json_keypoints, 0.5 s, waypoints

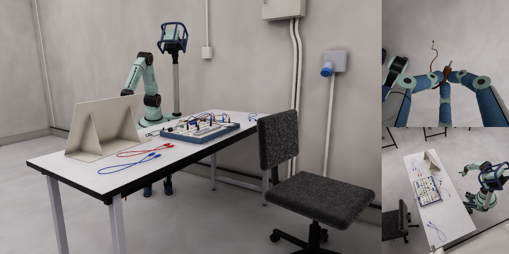R 359 -214 713, 12 -18 -98, -1 -98 18, 8, tips 0 -12 145, 9 6 145, -12 7 145. Base. Camera 2370 63 1174, -97 11 -23, 12 99 -3
{"arm": {"points": [344.7, -192.2, 830.1, 359.4, -199.6, 710.4, 359.1, -227.6, 715.5], "thumb": [0.0, -11.7, 144.9], "index": [9.2, 6.4, 144.8], "middle": [-12.2, 6.6, 145.0]}, "base": [0.0, 0.0, 0.000]}

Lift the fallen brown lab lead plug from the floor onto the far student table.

{"arm": {"points": [344.5, -192.4, 829.9, 359.1, -204.0, 711.0, 358.9, -223.6, 714.5], "thumb": [0.0, 3.6, 136.1], "index": [4.3, -7.4, 138.7], "middle": [-6.3, -4.4, 139.3]}, "base": [-0.2, 0.1, -0.001]}
